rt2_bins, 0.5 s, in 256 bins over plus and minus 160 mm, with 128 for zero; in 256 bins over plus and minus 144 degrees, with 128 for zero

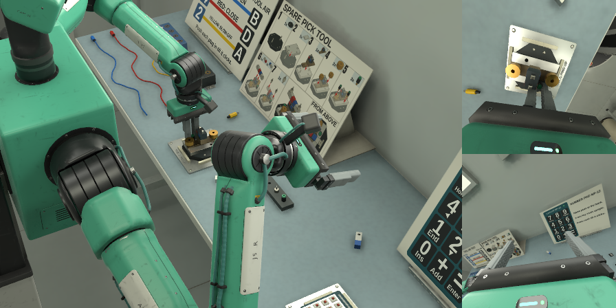R 435 -425 1360, 90 18 -40, 4 -94 -34, 110. L 450 236 923, 0 0 -100, -100 -6 0, 10. Base. Camera -122 -1189 2125, 33 69 -64, 89 -45 -2

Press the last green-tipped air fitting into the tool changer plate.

0 128 128 128 128 128 128 0 128 128 128 128 128 128 196 128 128 128
